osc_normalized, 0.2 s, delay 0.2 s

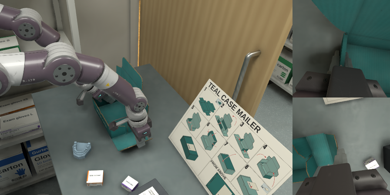R 578 -228 65, 11 -1 -99, 1 -100 1, 0. L 587 103 24, 62 3 -78, 0 -100 -4, 14. Base. Camera 266 -808 846, 38 67 -64, 89 -46 4

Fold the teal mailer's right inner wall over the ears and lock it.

[0.021, 0.101, -0.023, 0.056, 0.005, -0.003, 1.00, 0.000, 0.002, 0.000, 0.000, 0.000, 0.000, 0.90, 0.000, 0.000, 0.000]
